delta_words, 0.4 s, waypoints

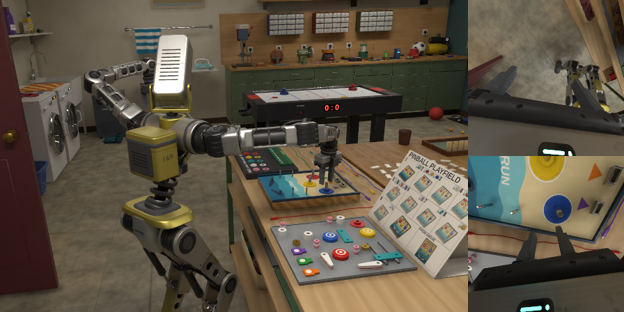R 364 640 1553, -3 100 5, 83 0 56, 39. L -414 389 1955, 0 100 0, 76 0 -66, 110. Base. Camera 748, -1 32 95, 100 3 0

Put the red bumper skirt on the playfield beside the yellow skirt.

R right 57 down 22 near 149 tipaway 4 tipleft 3 open 3 L right 0 B500500500
